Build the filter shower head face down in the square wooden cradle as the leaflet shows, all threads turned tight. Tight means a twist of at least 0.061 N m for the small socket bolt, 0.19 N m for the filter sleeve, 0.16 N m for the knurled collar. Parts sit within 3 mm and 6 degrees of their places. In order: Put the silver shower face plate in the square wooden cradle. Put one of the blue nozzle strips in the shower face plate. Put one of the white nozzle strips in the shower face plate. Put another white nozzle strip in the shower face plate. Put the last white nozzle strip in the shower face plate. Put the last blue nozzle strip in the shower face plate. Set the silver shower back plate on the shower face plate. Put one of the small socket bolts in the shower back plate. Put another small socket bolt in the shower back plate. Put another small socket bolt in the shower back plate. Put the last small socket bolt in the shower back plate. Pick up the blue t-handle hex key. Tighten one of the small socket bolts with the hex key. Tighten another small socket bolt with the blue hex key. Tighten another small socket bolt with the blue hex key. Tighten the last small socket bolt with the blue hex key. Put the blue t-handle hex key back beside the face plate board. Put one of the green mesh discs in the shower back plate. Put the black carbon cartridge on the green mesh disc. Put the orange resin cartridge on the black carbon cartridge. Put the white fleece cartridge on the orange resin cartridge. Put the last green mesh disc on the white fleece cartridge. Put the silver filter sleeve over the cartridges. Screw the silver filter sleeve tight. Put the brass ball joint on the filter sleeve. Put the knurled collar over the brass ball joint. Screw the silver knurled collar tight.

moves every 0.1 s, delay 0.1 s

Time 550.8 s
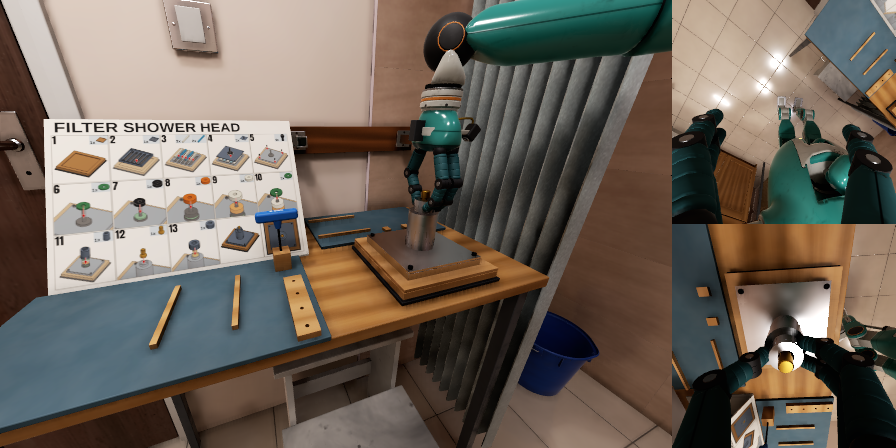C522 R540535355500600500525500403027t500478645i512522646m488523646e607473321 L426469225505600506558492581126t500575645i512426647m488426647e406434153 E448522

R500499500499558500500i500488497
R501499500499558500500t500516494i500487496m500487496
R501499500499558500500t500517494i500486496m500486496
R500500500499558500500e501497499
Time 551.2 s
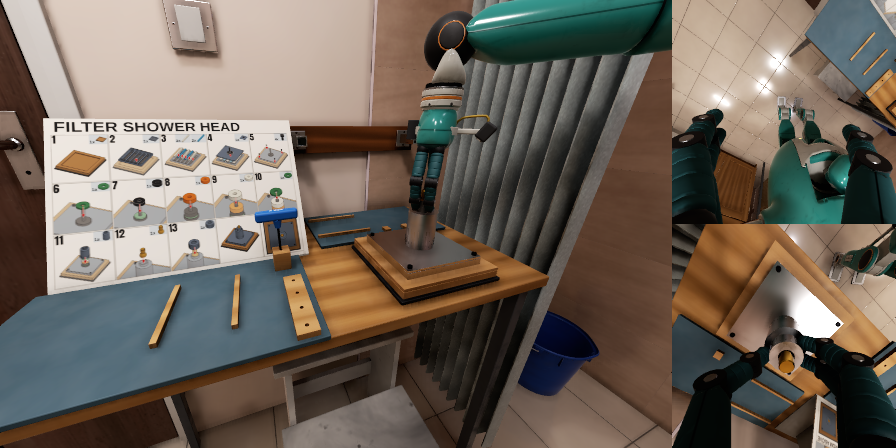C522 R541535355500600500444500417027t500478645i512522646m488523646e607473321 L426469225504600506558492581126t500575645i512426647m488426647e406435153 E448522

R500500500499558500500t500518493i500485495
R500499500499558499500t500520492i500483494m500484495
R500499500499558499500
R499500500499558500500
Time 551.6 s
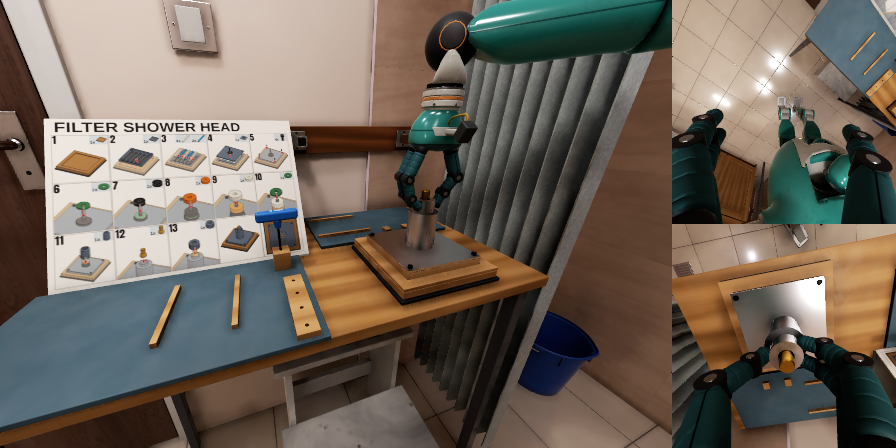C522 R541535354500600500401500488026t500479645i512522646m488523646e608473321 L426469225505600506558492581126t500575645i512426647m488426647e406435153 E448522

R499500500499558500500
R499500500499558500500e500497500
R499500500499558500500
R499500500499559500500
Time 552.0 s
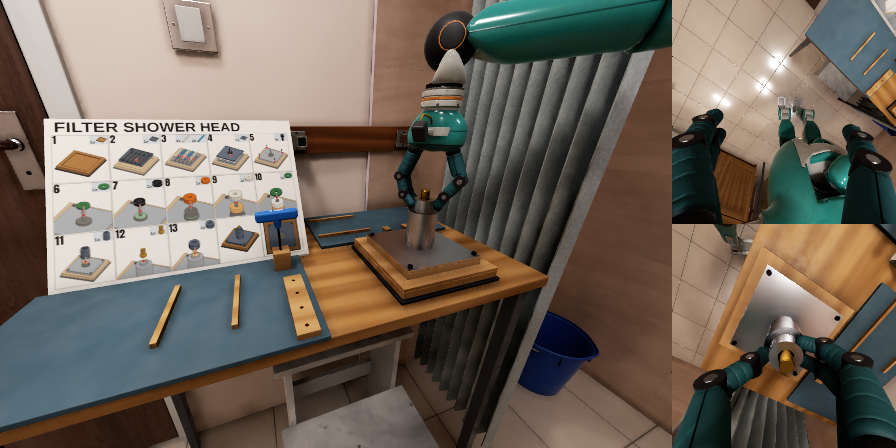C522 R541535354500600500426500567026t500478645i512522646m488522646e607473321 L426469225504600506558492581126t500575645i512426647m488426647e406435153 E448522

R500500500499558500500
R500500501499558500500e501496499
R499499501499558500500
R499499501499558500500
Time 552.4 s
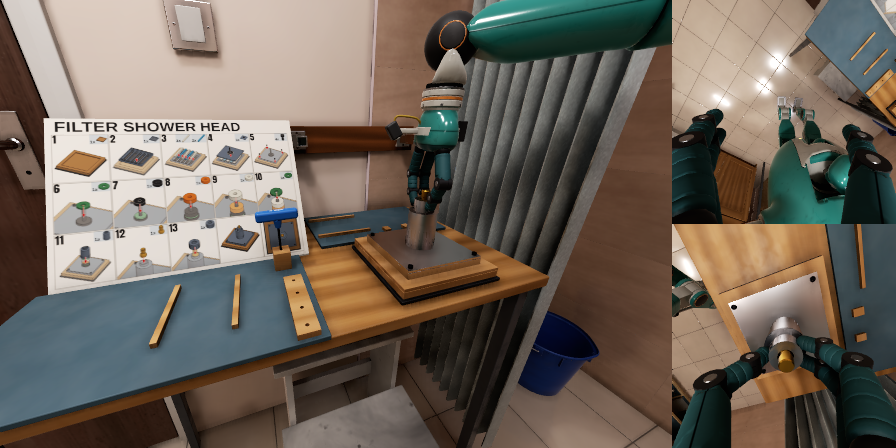C522 R540535354500600500503500600026t500478645i512522646m488522646e607472321 L426469225505600506558492581126t500575645i512426647m488426647e406435153 E448522

R500500501499558500500
R500500501499558500500
R500499501499556500500e498497501
R500499501499544500500
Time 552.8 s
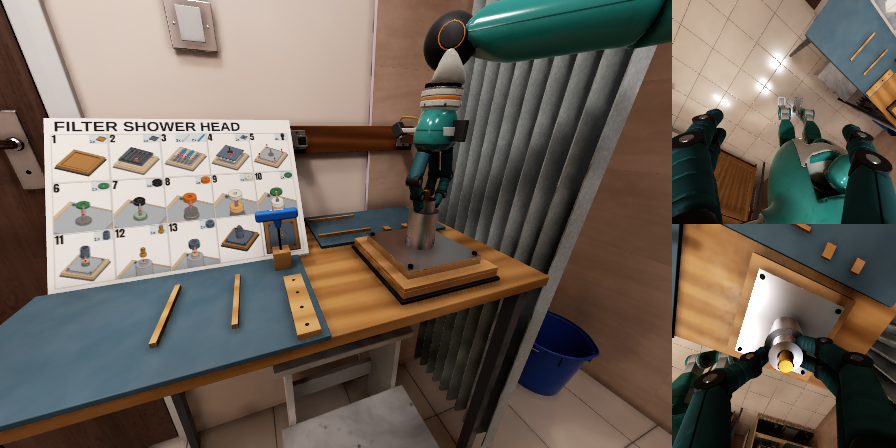C522 R540535354500600500577500564026t500478645i512522646m488522646e607471321 L426469225504600506558492581126t500575645i512426647m488426647e406435153 E448522

R500499501499531500500
R500499500499525500500
R500499500500523500500
R500499500500515500500i500486495
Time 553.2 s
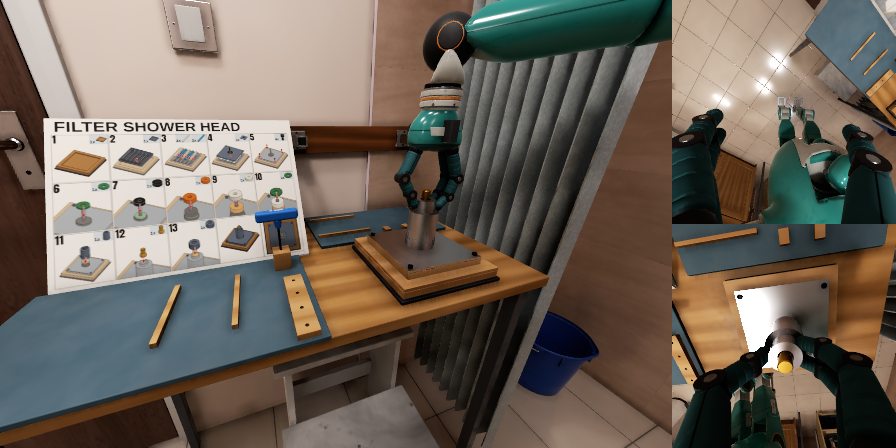C522 R540535354500600500597500523026t500478645i512521646m488522646e607470321 L426469225505600506558492581126t500575645i512426647m488426647e406435153 E448522

hold
hold
hold
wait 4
R501499500500505500500
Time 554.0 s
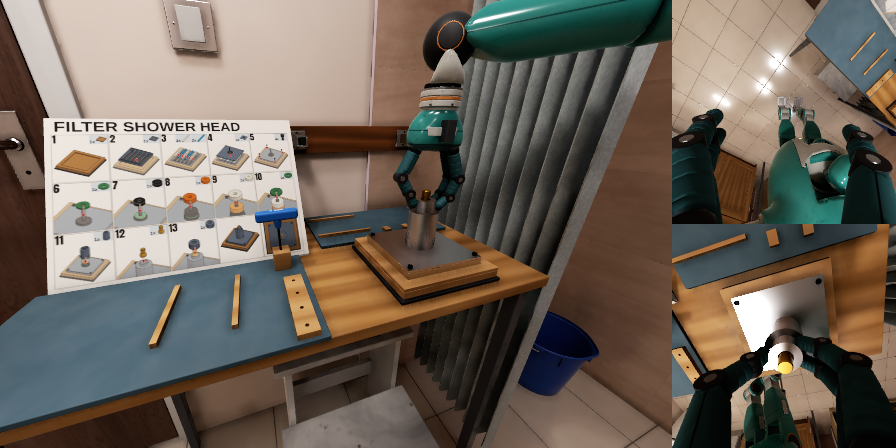C522 R540535354500600500599500515025t500478645i512520646m488522646e607470321 L426469225505600506558492581126t500575645i512426647m488426647e406435153 E448522

R501499500500508500500
R500499500500507500500
hold
hold
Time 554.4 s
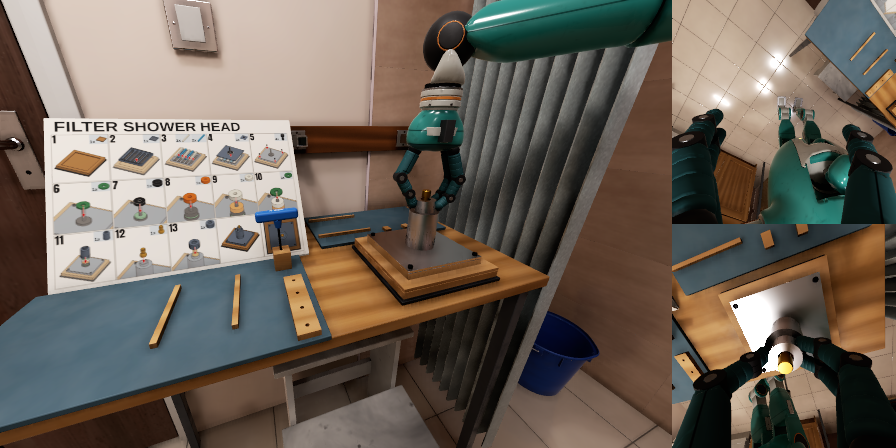C522 R540535354500600500600500508025t500478645i512520646m488522646e607470321 L426469225505600506558492581126t500575645i512426647m488426647e406435153 E448522

R501499499500505500500
R501499499500508500500
R501499499499507500500
hold
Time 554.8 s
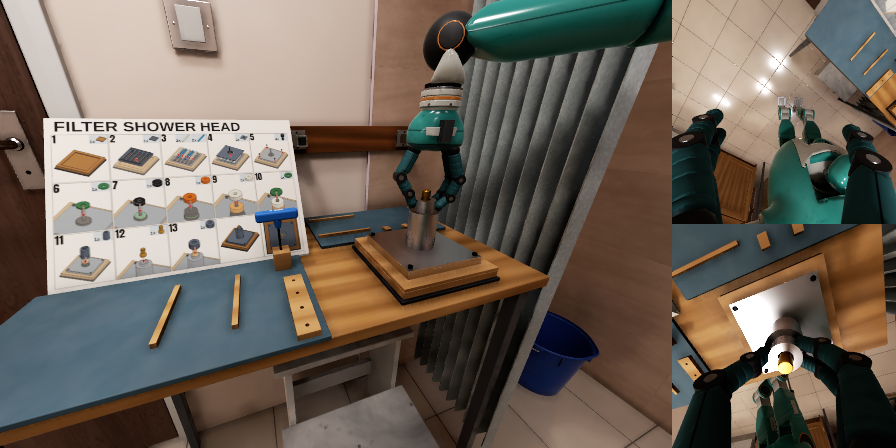C522 R540535354500600500600500504025t500478645i512520646m488522646e607471321 L426469225505600506558492581126t500575645i512426647m488426647e406435153 E448522

hold
Rt500515494i500490497m500488496
Rt500505498i500497499m500496499
Rt500499500i500501500m500501500
R500499499t500498500i500502500m500502500
Rt500498500i500503500m500503500
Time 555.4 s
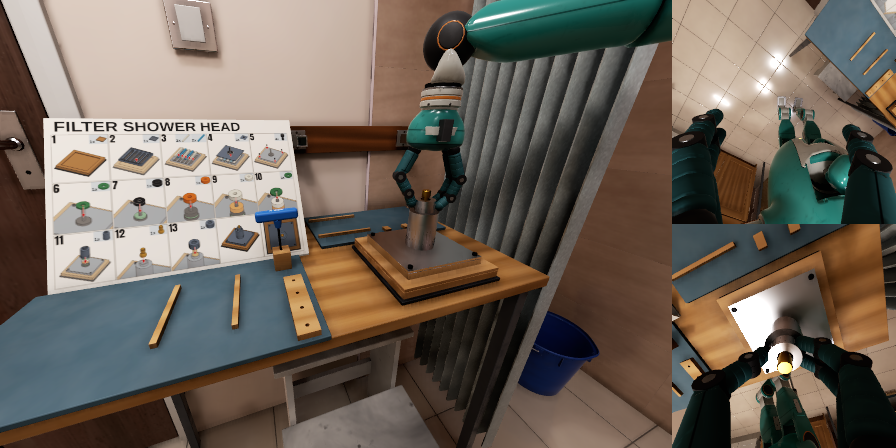C522 R540535354500600500600500501028t500476645i512521646m488523646e607471321 L426469225505600506558492581126t500575645i512426647m488426647e406435153 E448522

Rt500498500i500503500m500504500
Rt500498500i500503500m500502500
Rm500501500
Ri500502500
Rt500499500i500502500m500501500
Rt500499500
Rt500499500
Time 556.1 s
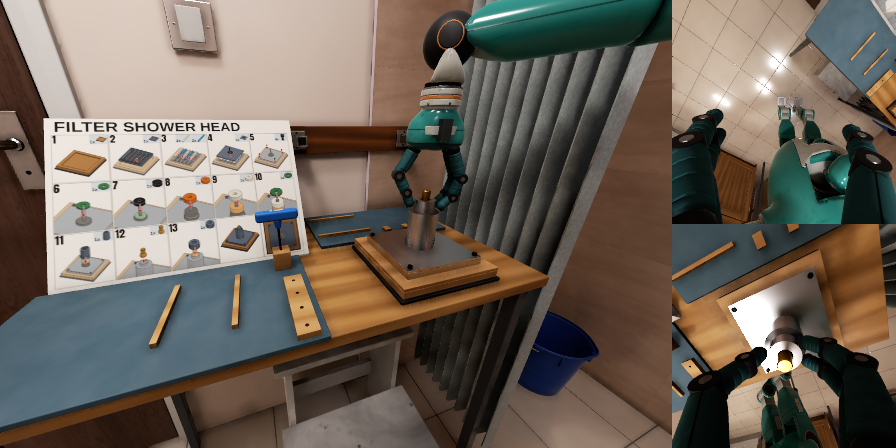C522 R540535354500600499600500500037t500472645i512527646m488527647e607470321 L426469225505600506558492581126t500575645i512426647m488426647e406435153 E448522

hold
hold
hold
R500500501
R500501501
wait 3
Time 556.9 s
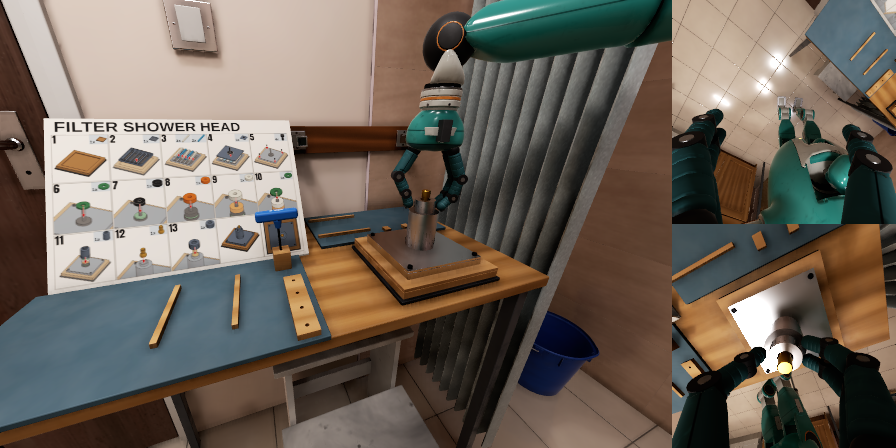C522 R540535354500600499600500500038t500472645i512527646m488527647e607470321 L426469225505600506558492581126t500575645i512426647m488426647e406435153 E448522

R500492499
R501484496
R505478488
R509476480
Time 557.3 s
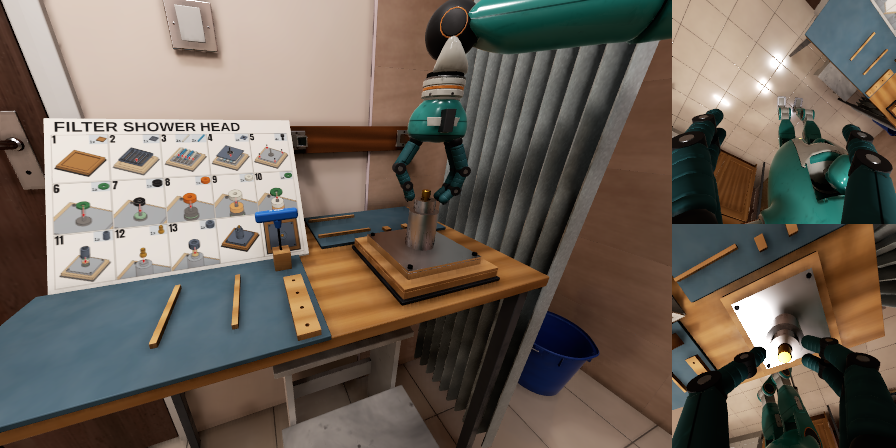C522 R540531353500600500600500500038t500472645i512527646m488527647e607471321 L426469225505600506558492581126t500575645i512426647m488426647e406435153 E448522

R513475473
R514475469e514509486
R514476470500500499500e515499485
R512479474e513490486
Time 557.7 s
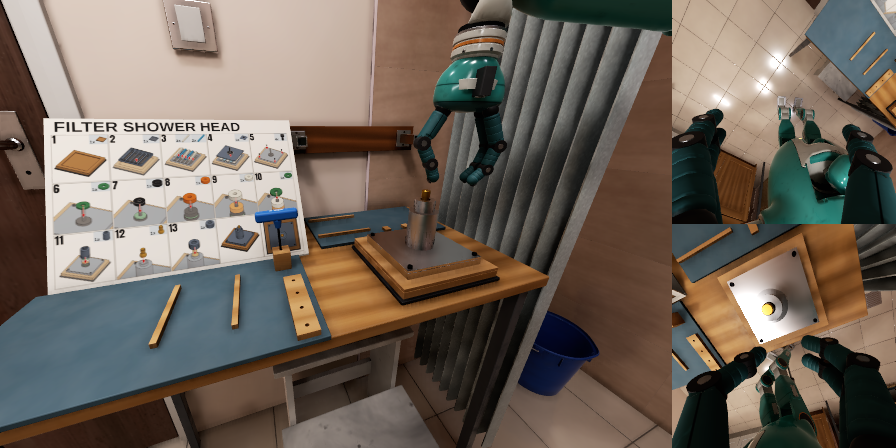C522 R545520341500600500600500500038t500472645i512527646m488527647e613476315 L426469225505600506558492581126t500575645i512426647m488426647e406435153 E448522

R509484479e511488488
R506488485e508490491
R503493492e504492495
Re501497499
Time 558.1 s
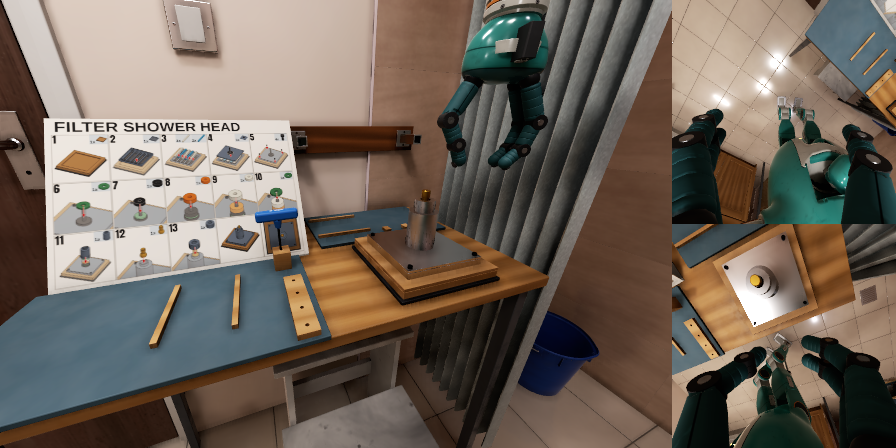C522 R549513333500600500600500500038t500472645i512527646m488527647e618472310 L426469225505600506558492581126t500575645i512426647m488426647e406435153 E448522

hold
hold
hold
hold
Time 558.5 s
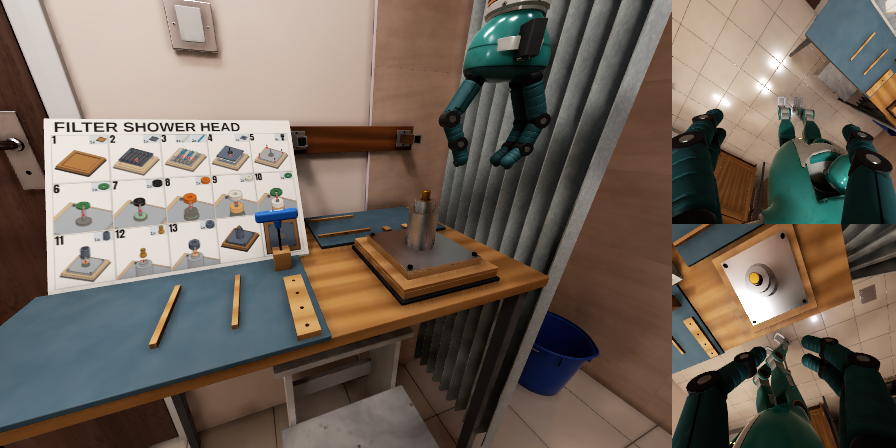C522 R549513333500600500600500500038t500472645i512527646m488527647e618471310 L426469225505600506558492581126t500575645i512426647m488426647e406435153 E448522

hold
hold
hold
hold
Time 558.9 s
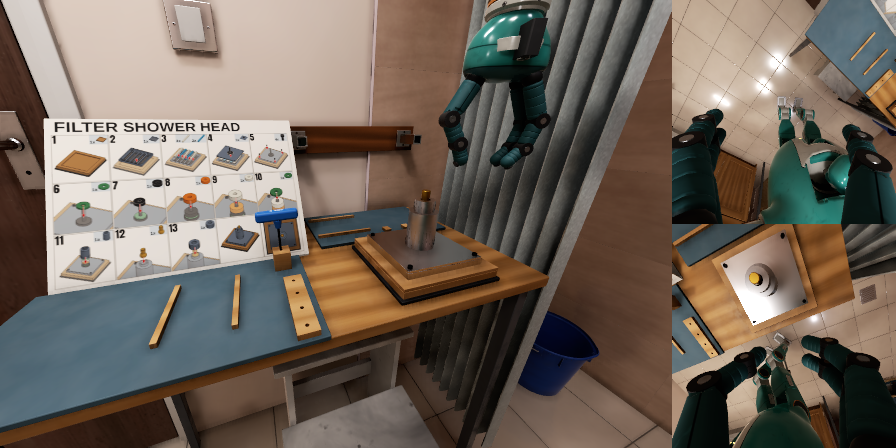C522 R549513333500600500600500500038t500472645i512527646m488527647e618471310 L426469225505600506558492581126t500575645i512426647m488426647e406435153 E448522

hold
hold
hold
hold
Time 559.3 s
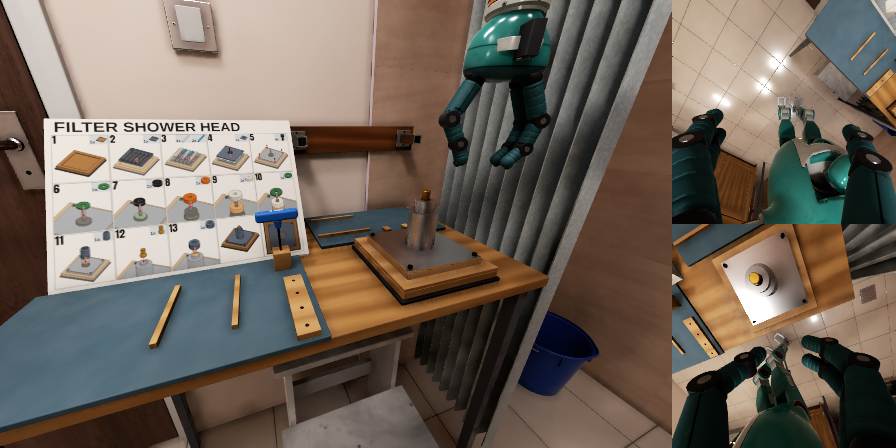C522 R549513333500600500600500500038t500472645i512527646m488527647e618471310 L426469225505600506558492581126t500575645i512426647m488426647e406435153 E448522

done
